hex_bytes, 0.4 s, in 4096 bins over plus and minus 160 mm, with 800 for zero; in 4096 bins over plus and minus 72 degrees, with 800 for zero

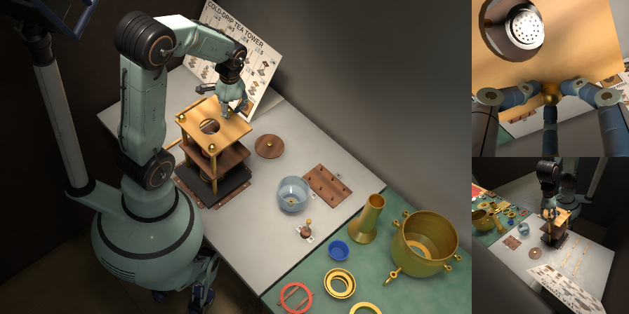R -12 1227 1005, 0 100 0, 30 0 95, 28, tips 0 -22 147, 19 11 147, -19 11 147. Base. Camera 2256, 0 83 56, 100 -1 0

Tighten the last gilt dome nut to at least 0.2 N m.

7FB7FF7FE800800913F5B8008C67996ED76575B906762760800800800
